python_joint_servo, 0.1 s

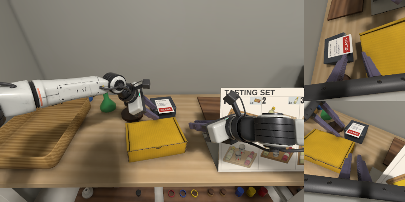R joints 108 57 -122 123 -142 37 70, 552 -157 127, 71 35 -62, 44 -90 -1, 16. L joints 93 20 -105 67 -74 39 -42, 666 -4 95, 38 -51 -77, -92 -19 -33, 47. Torso joints 392. Base. Camera 158 1 500, 83 1 -56, 1 -100 0
right.servo_j([1.888, 1.000, -2.122, 2.154, -2.477, 0.654, 1.224])
right.gripper.move(0.016)
left.servo_j([1.628, 0.343, -1.825, 1.167, -1.300, 0.689, -0.741])
left.gripper.move(0.047)
torso.move(0.392)
base.move(0.000, 0.000, 0.000)

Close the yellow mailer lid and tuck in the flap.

right.servo_j([1.884, 0.993, -2.125, 2.138, -2.470, 0.642, 1.218])
left.servo_j([1.575, 0.319, -1.837, 1.123, -1.317, 0.654, -0.754])
left.gripper.move(0.044)
